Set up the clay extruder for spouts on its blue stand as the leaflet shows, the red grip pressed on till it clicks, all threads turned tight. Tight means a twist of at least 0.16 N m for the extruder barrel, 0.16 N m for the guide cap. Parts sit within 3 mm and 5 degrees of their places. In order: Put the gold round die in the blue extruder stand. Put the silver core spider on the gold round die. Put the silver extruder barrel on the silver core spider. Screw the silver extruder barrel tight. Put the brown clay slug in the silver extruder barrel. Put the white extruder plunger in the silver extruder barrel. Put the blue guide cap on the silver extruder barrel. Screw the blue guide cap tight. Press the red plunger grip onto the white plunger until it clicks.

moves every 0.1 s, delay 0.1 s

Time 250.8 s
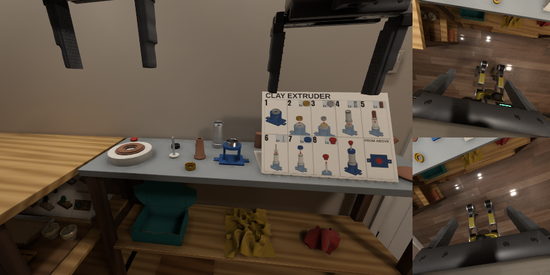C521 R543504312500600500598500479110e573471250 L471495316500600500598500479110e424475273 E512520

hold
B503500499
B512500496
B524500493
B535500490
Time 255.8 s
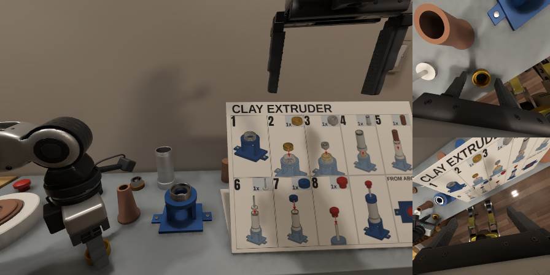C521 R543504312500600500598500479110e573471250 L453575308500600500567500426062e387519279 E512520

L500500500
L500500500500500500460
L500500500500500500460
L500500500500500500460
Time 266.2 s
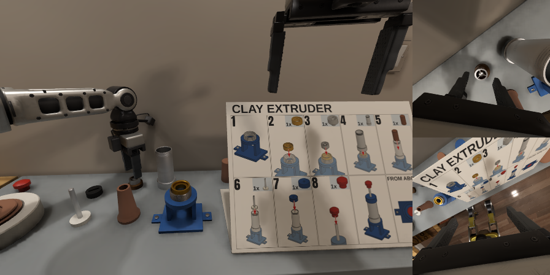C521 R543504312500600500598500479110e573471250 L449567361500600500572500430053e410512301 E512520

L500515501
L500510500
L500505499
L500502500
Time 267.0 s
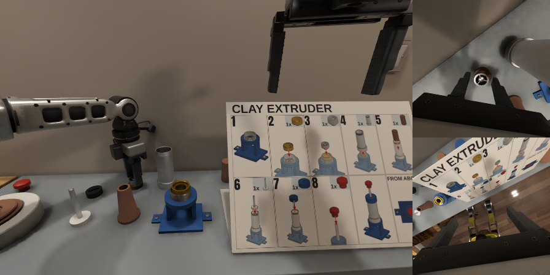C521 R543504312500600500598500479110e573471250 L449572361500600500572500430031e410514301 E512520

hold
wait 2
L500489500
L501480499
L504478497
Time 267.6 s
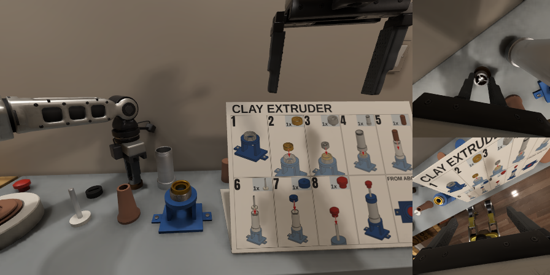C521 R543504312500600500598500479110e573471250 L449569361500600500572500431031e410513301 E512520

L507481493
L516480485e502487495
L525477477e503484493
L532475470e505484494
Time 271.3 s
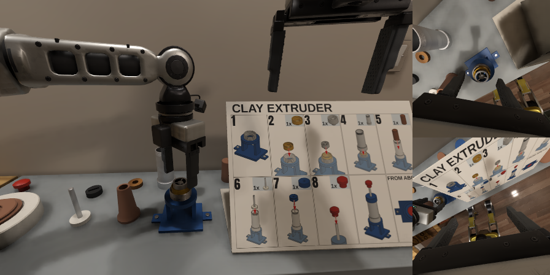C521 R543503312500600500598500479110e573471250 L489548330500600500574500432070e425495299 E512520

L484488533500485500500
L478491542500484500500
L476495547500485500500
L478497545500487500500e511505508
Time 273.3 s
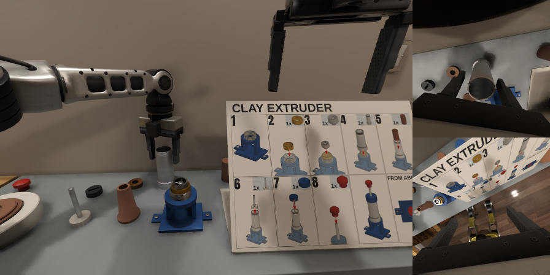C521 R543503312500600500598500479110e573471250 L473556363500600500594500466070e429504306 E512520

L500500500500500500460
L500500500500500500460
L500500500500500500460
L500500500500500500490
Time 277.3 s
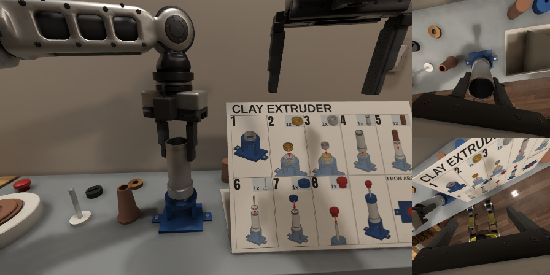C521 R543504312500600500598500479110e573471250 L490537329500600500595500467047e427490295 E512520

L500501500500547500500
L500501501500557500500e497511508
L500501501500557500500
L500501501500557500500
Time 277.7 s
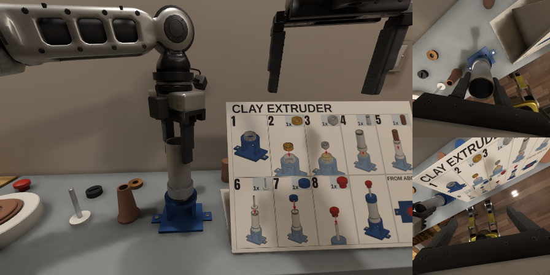C521 R543503312500600500598500479110e573471250 L490537329500600500554500416047e426494299 E512520

L500501500500557500500e498511507
L500501500500557500500
L500501500500557500500e499510507
L500501500500557500500
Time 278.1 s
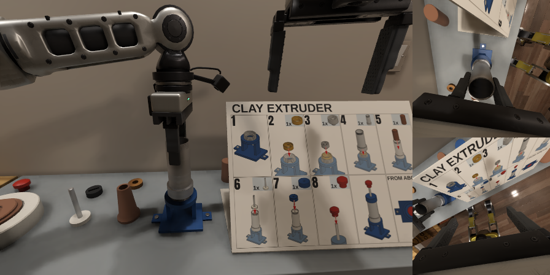C521 R543503312500600500598500479110e573471250 L490537329500600500471500404047e425499302 E512520

L500501501500557500500e500510507
L500501501500557500500
L500501501500557500500e501510506
L500501500500557500500e501505503
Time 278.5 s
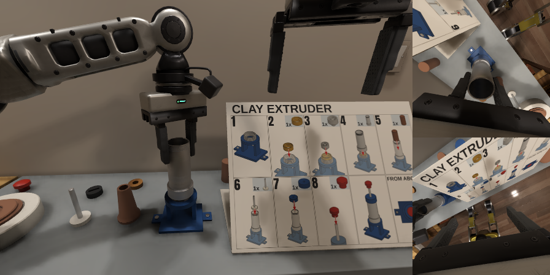C521 R543504312500600500598500479110e573471250 L490537329500600500414501450047e425503304 E512520

L500501501500557501500e501500500
L500501501500557501500
L500501501500555501500e502506504
L500501501500546501500
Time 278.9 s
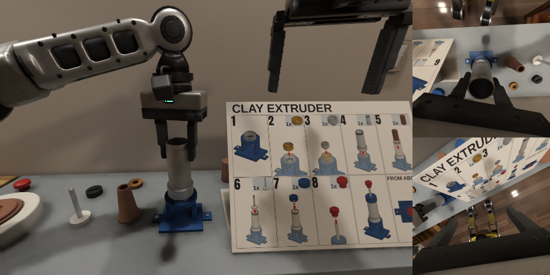C521 R543503312500600500598500479110e573471250 L490537329501600500409500542047e426505306 E512520

L500501501500535501500
L500500501500519501500
L500500501500506500500
L500500501500501500500
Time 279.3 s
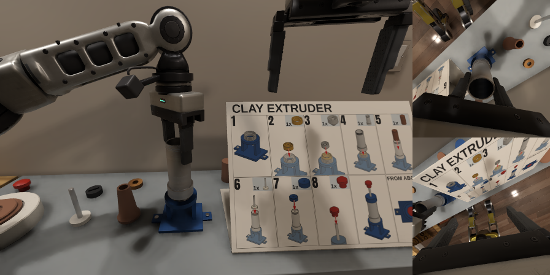C521 R543503312500600500598500479110e573471250 L490537329500600500434500576047e426507307 E512520

hold
L500501501500499500511
hold
hold
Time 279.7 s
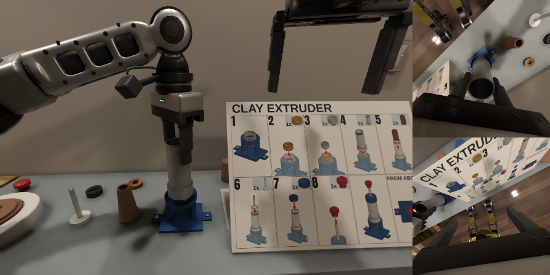C521 R543503312500600500598500479110e573471250 L490537329500600500435500576058e426507307 E512520

hold
L500500499500496500500
L500500499500477500500e500493497
L500500500500456500500
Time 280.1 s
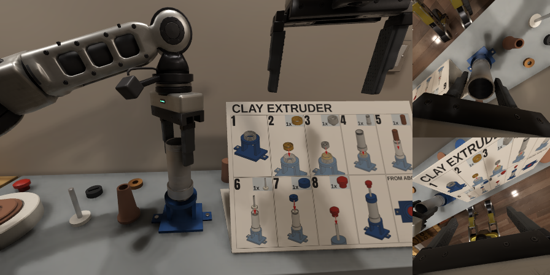C521 R543503312500600500598500479110e573471250 L490538329500600500430500572058e426506306 E512520

L500499500500446500500
L500500500500444500500e500489494
L501500500500444500500
L500499499500444500500e500489493
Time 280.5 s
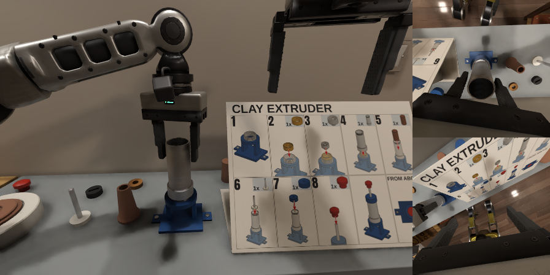C521 R543504312500600500598500479110e573471250 L490538329500600500400500500058e425502304 E512520

L500500500500444500500
L500500500500444500500e501489493
L500500500500444500500
L500500500500444500500e501489493
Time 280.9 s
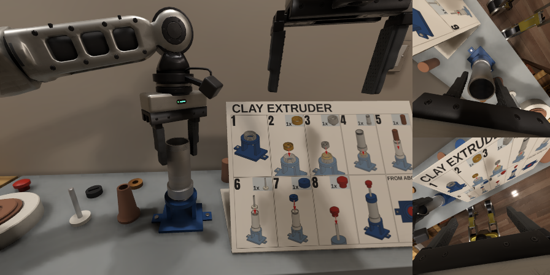C521 R543503312500600500598500479110e573471250 L490537329500600500434500425058e425498301 E512520

L500500500500444500500
L500500500500444500500e502488492
L500500500500444500500
L500500500500444500500e503488491
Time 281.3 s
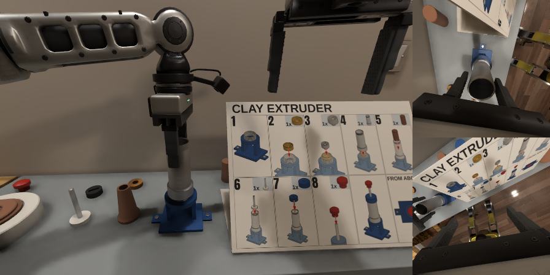C521 R543503312500600500598500479110e573471250 L490538329500600500512500401058e426493298 E512520

L500500500500444500500
L500499500500444500500e504488490
L500500500500444500500
L500500500500444500500
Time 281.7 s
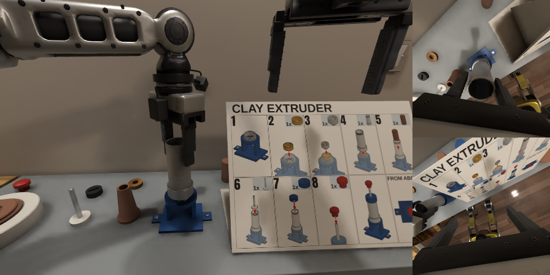C521 R543503312500600500598500479110e573471250 L490537329500600500583500444058e428488293 E512520

L500500500500444500500
L500500500500444500500e500499499
L500500500500444500500
L499500500500444500500e499500500
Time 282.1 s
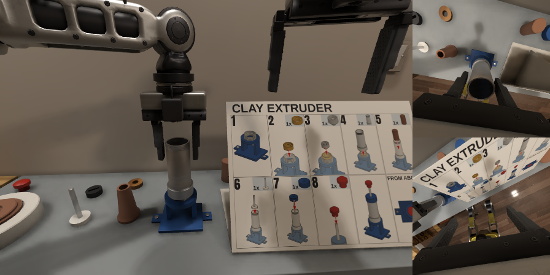C521 R543503312500600500598500479110e573471250 L490537329500600500599500514058e428486292 E512520

L500499500501444500500e498502502
L500500500500446500500
L500501500500455500500e500500499
L500500500500466500460
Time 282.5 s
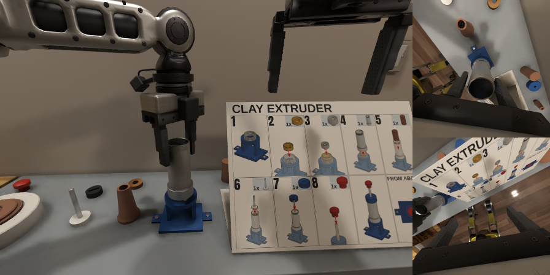C521 R543503312500600500598500479110e573472250 L490538329500600500549500587058e428486292 E512520

L500500500500481500460e499502501
L500500500500494500460
L500500500500500500490
L500500500500500500490
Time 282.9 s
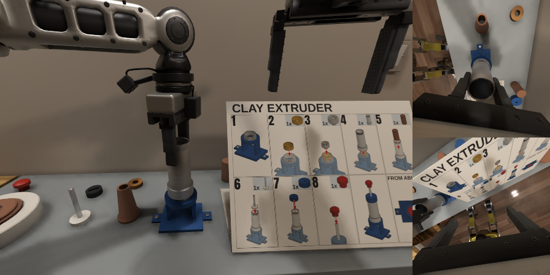C521 R543503312500600500598500479110e573471250 L490537329500600500527500596047e428486292 E512520

L500500500500500500490
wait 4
L501500500500523500500
L501500500500547500500
L501500500500556500500e495511509
L500500500500556500500
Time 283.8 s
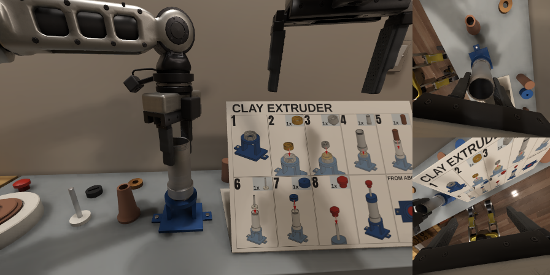C521 R543503312500600500598500479110e573471250 L490537329500600500566500575047e427490295 E512520

L500500500500556500500
L500500500500555500500e498511508
L500500500500555500500
L500500500499556500500
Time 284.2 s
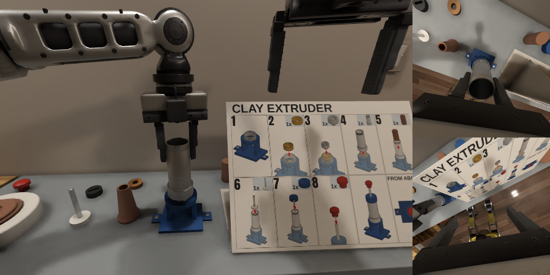C521 R543503312500600500598500479110e573471250 L490538329500600500600500502047e425495299 E512520

L500500500499556500500e499510507
L500500500500555500500
L500500500500555500500
L500500500499556500500e501509506
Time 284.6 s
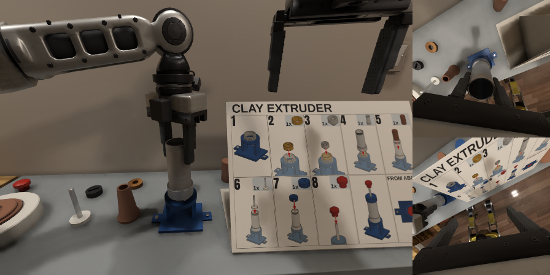C521 R543503312500600500598500479110e573471250 L490538329500600500568500427047e425500303 E512520

L500500500500556500500
L500500500500556500500
L500500500500555500500e502508506
L500500500500555501500e501499500
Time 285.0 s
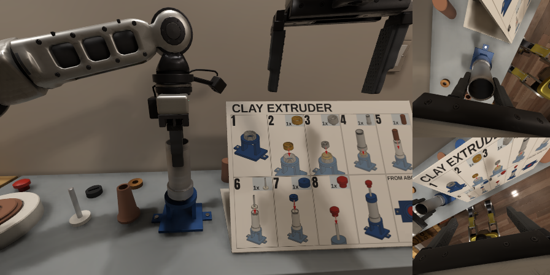C521 R543503312500600500598500479110e573471250 L490538329501600500490500400047e425504305 E512520

L500500500500556501500
L500500500500556501500e501502502
L500500500500556500500e501497499
L500500500500556501500
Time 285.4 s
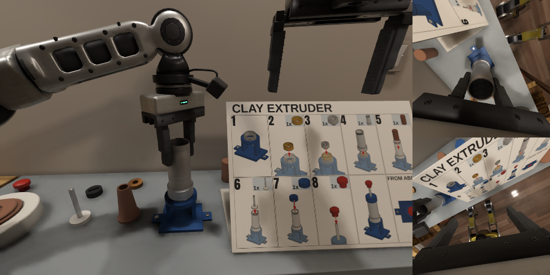C521 R543503312500600500598500479110e573471250 L490538329501600500426500432047e425505305 E512520

L500500500500555501500e501499499
L500500500500555500500e501498499
L500500500500556501500e501497499
L500500500500554501500e501498500
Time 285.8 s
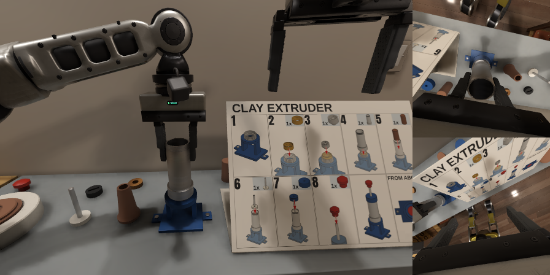C521 R543503312500600500598500479110e573471250 L490538329501600500402501519047e425504305 E512520

L500500500500545501500
L500499500500534501500
L500499500500519500500
hold
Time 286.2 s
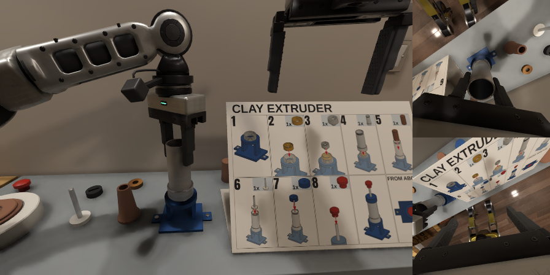C521 R543503312500600500598500479110e573471250 L490538329501600500430500572047e425506306 E512520

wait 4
L501498500
hold
hold
hold
L501498500500500500511
hold
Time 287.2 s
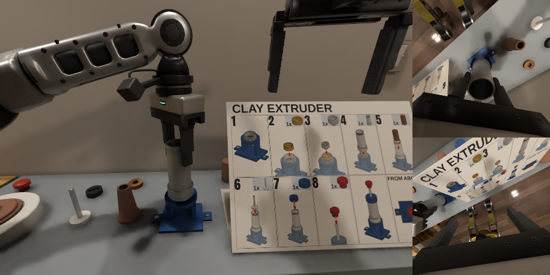C521 R543503312500600500598500479110e573471250 L490538329501600500432500573047e425506306 E512520

hold
hold
L499501500500488501500e500495497
L499500500500466501500
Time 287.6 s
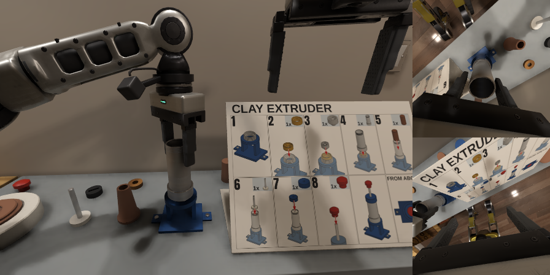C521 R543503312500600500598500479110e573471250 L490538329500600500430500572058e426505305 E512520

L500499500500450500500e499490494
L500500500500445500500
L500500500500444500500e499490494
L500500500500445500500
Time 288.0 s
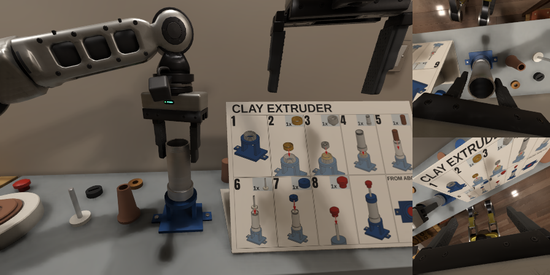C521 R543503312500600500598500479110e573471250 L490538329500600500400500507058e425501303 E512520

L500500500501445500500e500490493
L500500500500444500500
L500500500500444500500e501489492
L500500500500445500500
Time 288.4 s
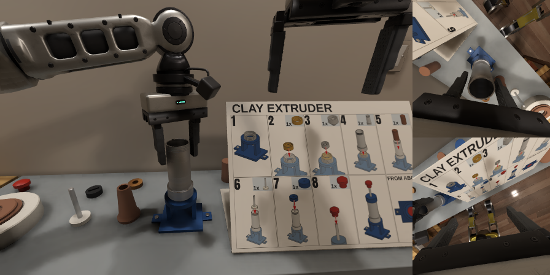C521 R543503312500600500598500479110e573471250 L490538329500600500428500430058e425496300 E512520

L500500500500445500500e502488491
L500500500500445500500
L500499500500445500500e502488491
L500500500500445500500
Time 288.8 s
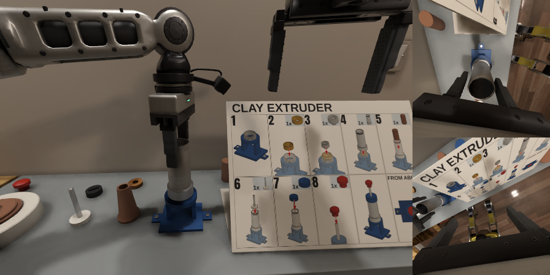C521 R543503312500600500598500479110e573471250 L490537329500600500503500400058e426491296 E512520

L500500500500444500500e504487490
L500500500500444500500
L500499500500445500500
L500500500500445500500e502495496
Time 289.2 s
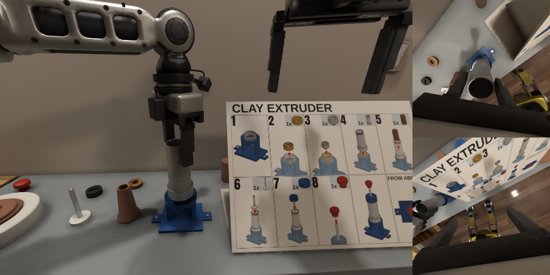C521 R543503312500600500598500479110e573471250 L490538329500600500577500436058e428487293 E512520

L500500500500445500500e500499499
L500500500500445500500
L500500500500444500500e500500500
L500500500500444500500e498503503
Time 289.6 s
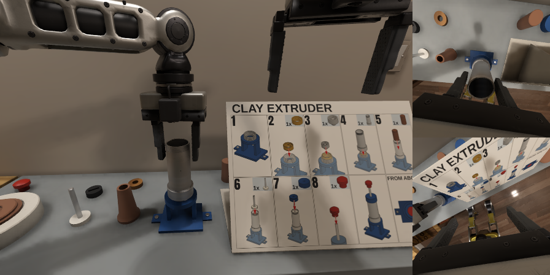C521 R543503312500600500598500479110e573471250 L490538329500600500599500513058e428486292 E512520

L500501500500445500500
L500500500500445500500e500500500
L500499500501450500500
L499500501500460500500e498503502
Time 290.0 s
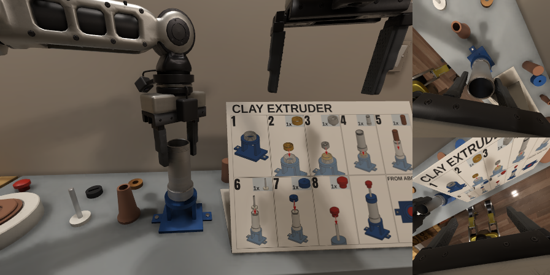C521 R543503312500600500598500479110e573471250 L490538329500600500557500582058e428486292 E512520

L500500500500474500460
L500500500500489500460
L501500499500498500460
L501500500500500500490
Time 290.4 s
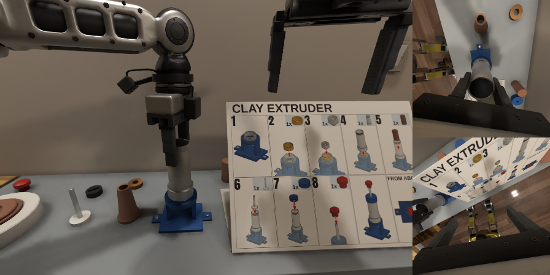C521 R543503312500600500598500479110e573471250 L490538329500600500529500596047e428486292 E512520

L501500500500500500490
L501500500500500500490
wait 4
L501501500500524500500
L501501500500547500500
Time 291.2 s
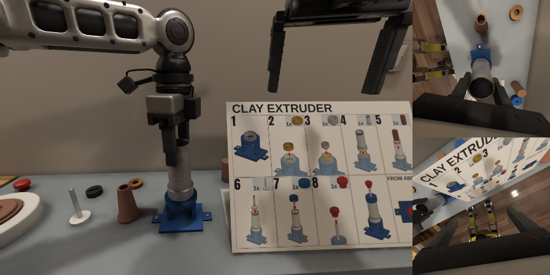C521 R543503312500600500598500479110e573471250 L490538329500600500541500591047e428487293 E512520

L501501500500556500500
L501501500500556500500e496512509
L501501500500556500500
L501501500500557500500e498511508
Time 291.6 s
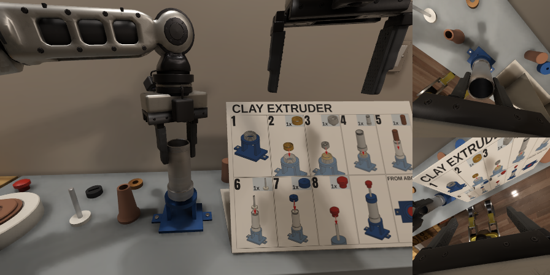C521 R543503312500600500598500479110e573471250 L490538329500600500595500532047e426493298 E512520

L501501500500557500500
L501501500500557500500
L501501500500556500500e499510507
L500501500500556500500
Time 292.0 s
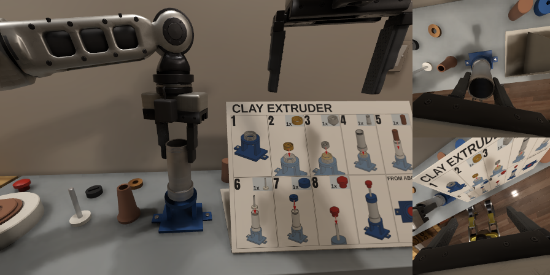C521 R543503312500600500598500479110e573471250 L490538329500600500587500450047e425498301 E512520

L500501500500556500500
L500501500500556500500e500509506
L500501500500555500500
L500501500500555500500
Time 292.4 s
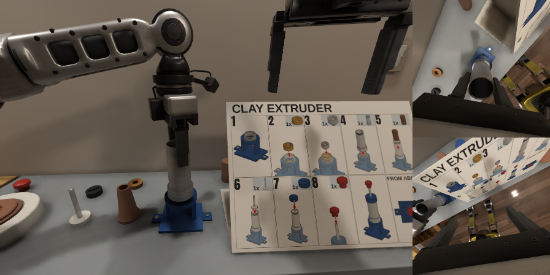C521 R543503312500600500598500479110e573471250 L490538329501600500521500402047e425502304 E512520

L500501500500556501500e502509506
L500501500500556501500e501503502
L500501500500555501500e501499500
L500501500500555501500e501500500
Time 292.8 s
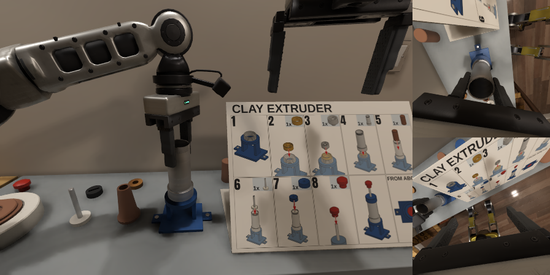C521 R543503312500600500598500479110e573471250 L490538329501600500442500419047e425505305 E512520

L500501500500556501500e501498499
L500501500500556501500
L500501500500555501500e501499500
L500501500500555501500e500498499
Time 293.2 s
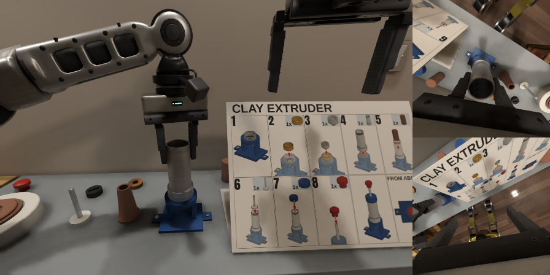C521 R543503312500600500598500479110e573471250 L490538329501600500401501489047e425505305 E512520

L500501500500556501500e501501501
L501501501500554500500e501499500
L501501501500545500500
L501501500500534500500
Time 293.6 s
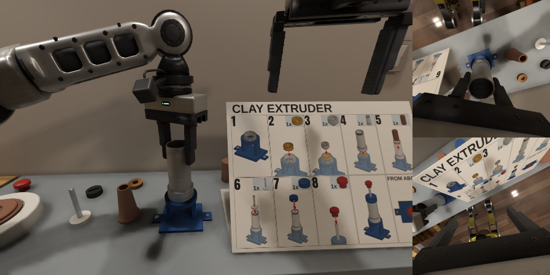C521 R543503312500600500598500479110e573471251 L490538329500600500421501561047e425505306 E512520

L501501500500519500500
hold
hold
L501501500500500500511
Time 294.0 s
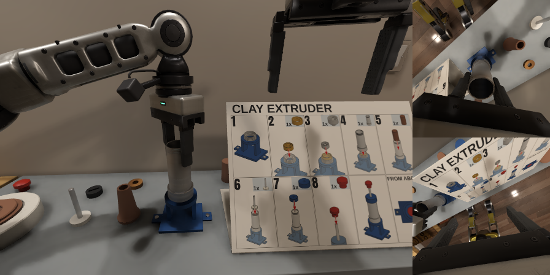C521 R543503312500600500598500479110e573471250 L490538329500600500432500574047e425506306 E512520

hold
hold
hold
L500500500500496500500
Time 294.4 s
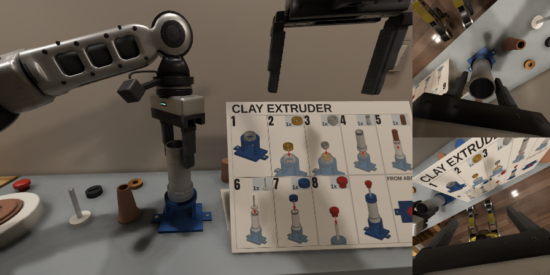C521 R543503312500600500598500479110e573471250 L490539329500600500433500574058e425506306 E512520

L500500500500477500500e499493496
L500500500500457500500
L499500500501448500500e499490494
L499501501500446500500
